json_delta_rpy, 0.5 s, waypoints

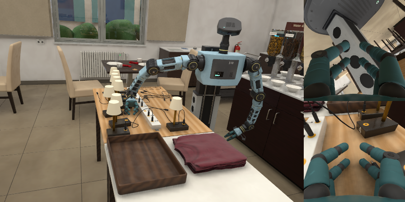R 129 -649 831, 95 -2 -32, -2 -100 0, 20, tips 18 -18 131, 19 18 130, -19 18 130, -19 -17 131. L -27 223 508, -10 -77 -63, 66 -53 53, 17, tips 19 17 131, 19 -17 131, -19 -16 131, -19 17 131. Base. Camera 1550 -751 1465, -92 16 -36, 14 99 7

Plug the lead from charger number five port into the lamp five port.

{"right": {"position": {"x": 0.4, "y": -0.4, "z": 8.1}, "rotation": {"roll": 0.1, "pitch": 1.5, "yaw": -0.2}, "grip": 0.31, "thumb": {"thumb_x": 0.0, "thumb_y": -9.6, "thumb_z": 1.0}, "index": {"index_x": 0.0, "index_y": 10.3, "index_z": 0.9}, "middle": {"middle_x": 0.0, "middle_y": 10.1, "middle_z": 1.1}, "ring": {"ring_x": 0.0, "ring_y": -10.5, "ring_z": 0.4}}, "left": {"position": {"x": -0.1, "y": -0.1, "z": 0.0}, "grip": 0.16, "thumb": {"thumb_x": 0.0, "thumb_y": -0.4, "thumb_z": -0.5}, "index": {"index_x": 0.0, "index_y": -0.6, "index_z": -0.5}, "middle": {"middle_x": 0.0, "middle_y": -0.3, "middle_z": 0.1}, "ring": {"ring_x": 0.0, "ring_y": -0.2, "ring_z": 0.0}}, "base": {"forward": 0.1, "left": 0.1, "turn_left": 0.0}}
